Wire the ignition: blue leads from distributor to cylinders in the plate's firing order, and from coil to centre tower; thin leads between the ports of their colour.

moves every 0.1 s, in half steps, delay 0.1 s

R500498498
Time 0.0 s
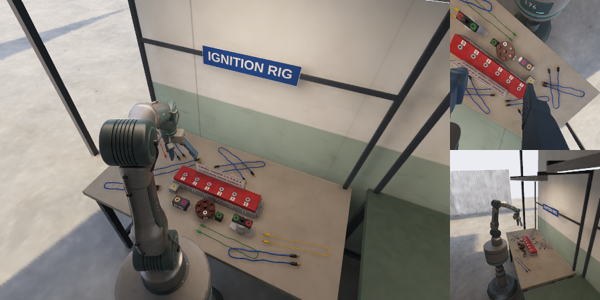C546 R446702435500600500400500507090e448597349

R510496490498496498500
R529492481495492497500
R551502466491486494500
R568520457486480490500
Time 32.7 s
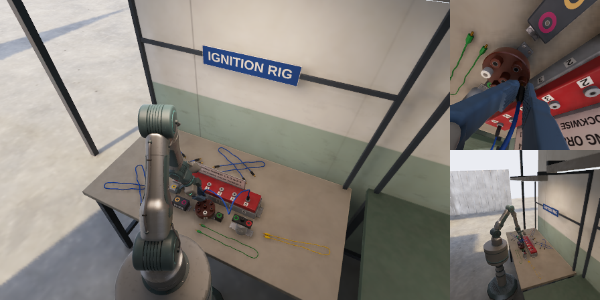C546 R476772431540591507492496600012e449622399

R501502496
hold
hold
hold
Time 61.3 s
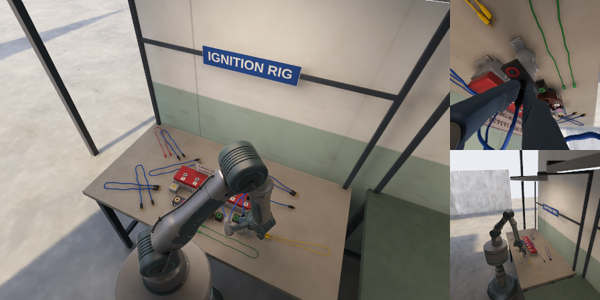C546 R524765394479584549406496467010e511620353

hold
hold
hold
R498496498
R500498498502500500510
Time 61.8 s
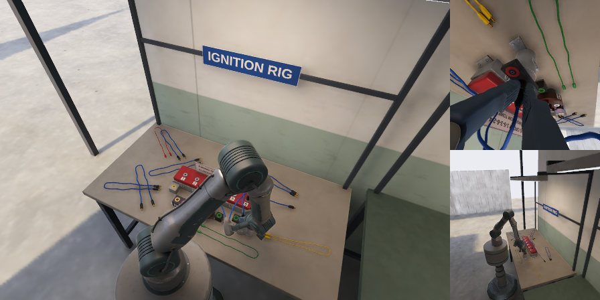C546 R524765394479585549406496467010e511620353

R498498502502500500512
hold
hold
R498498498
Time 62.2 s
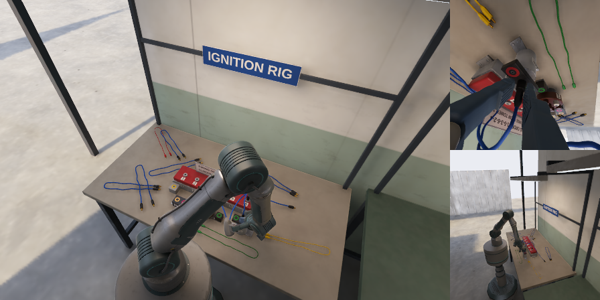C546 R524765394479584550406496467020e511620353

R497490494
R497480494
R497468492
R499456492
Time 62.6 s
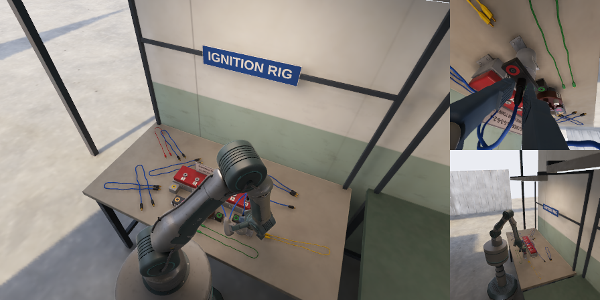C546 R524764394479584550406496467020e510619352

R499440494
R498424498500498498500
R498406498500492490500
R498394498499488484500
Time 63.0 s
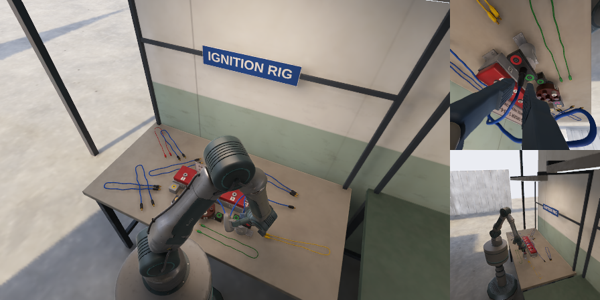C546 R524752393480585549406497466020e500611348

R500388498498484478500
R504396499497482474500
R519424507499480470500
R538458518498480468500
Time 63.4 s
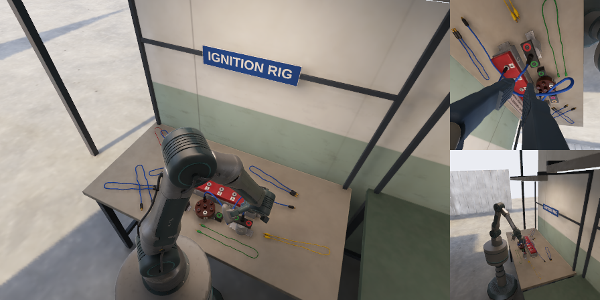C546 R524730393488588546410510457020e477600341

R553488525496480466500
R560506528494480467505
R560512530494482465500
R562512529496484464500
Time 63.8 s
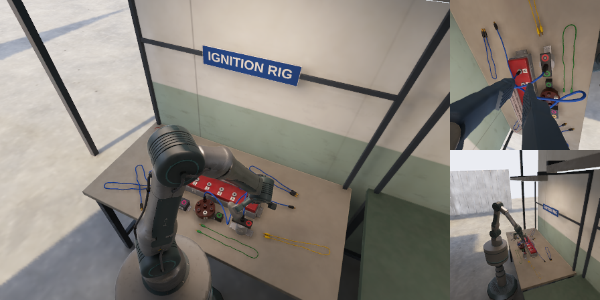C546 R534726398502590543422529444020e474599342

R562510529494484465500
R564510529492484465500
R565512531491486463500
R565512531491488463500
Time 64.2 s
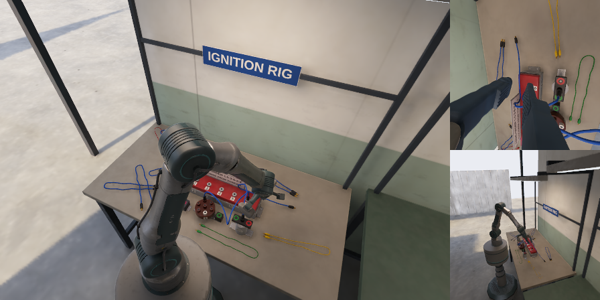C546 R548729404519590540439543433025e479601347

R564512529487488464500
R566510529485488464500
R566510531485490464500
R568510530483490464500
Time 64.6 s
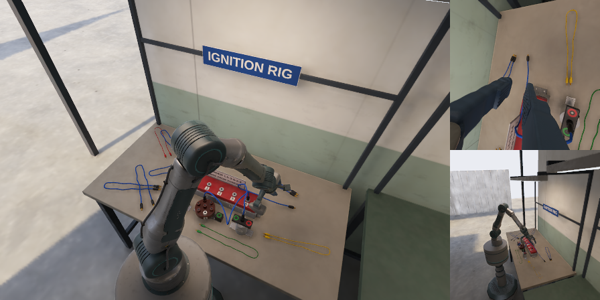C546 R562732411538586535457550424025e485605354

R566510531482492467500
R566508529478494467500
R564508527474494470500
R564510527471494473500
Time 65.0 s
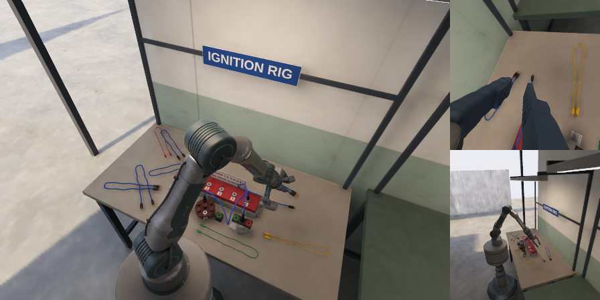C546 R576735418555579527474547416025e492611363

R561510526471496473500
R560510526469496475500
R553518523467496477500
R546534518468496479500
